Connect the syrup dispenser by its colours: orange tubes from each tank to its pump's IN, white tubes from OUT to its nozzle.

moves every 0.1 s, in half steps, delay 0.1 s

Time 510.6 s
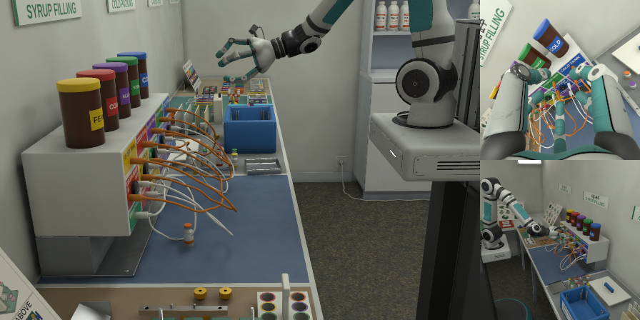C519 R490547608405531494531594486059t500463647i536488646m522530647r478530647l464488647e605461558

done
